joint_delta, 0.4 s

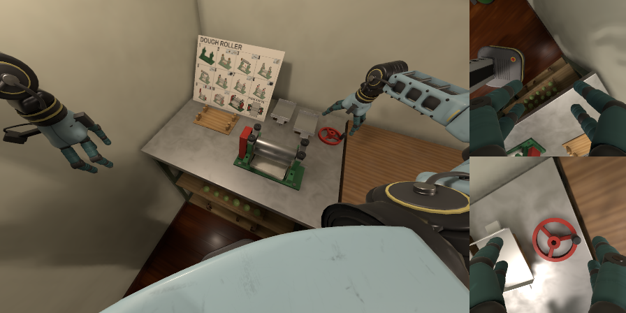R joints 48 91 -57 82 -93 70 -29, 429 -612 101, 18 -11 -98, -92 -36 -13, 112, tips 19 -66 131, 19 66 131, -19 66 131, -19 -66 131. L joints 114 54 -106 103 -76 90 54, 471 235 214, 0 0 -100, 99 12 0, 65, tips 18 41 131, 19 -41 131, -19 -41 131, -19 41 131. Torso joints 714. Base. Head -20 56. Camera 120 -26 562, 52 -19 -83, -34 -94 0

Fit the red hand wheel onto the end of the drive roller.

R528391528353477638700500r500500500 L500500500500500500500501t500500500i500500500m500500500r500500500 B500500500 E501500
